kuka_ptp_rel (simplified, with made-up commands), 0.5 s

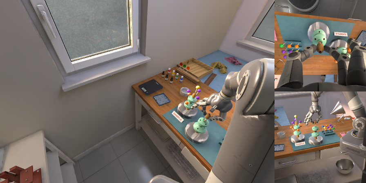R joints -13 22 -23 106 -2 61 -93, 579 -47 249, 3 5 -100, 52 85 6, 20, tips 0 -23 175, 30 95 176, 0 20 178, -30 96 176. Torso joints 899. Base. Camera 16 189 871, 66 28 -70, 39 -92 0

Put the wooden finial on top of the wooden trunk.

PTP_REL {A1 0.01, A2 0.59, A3 0.17, A4 0.14, A5 0.32, A6 -0.75, A7 0.06}
GRIP(4.7)
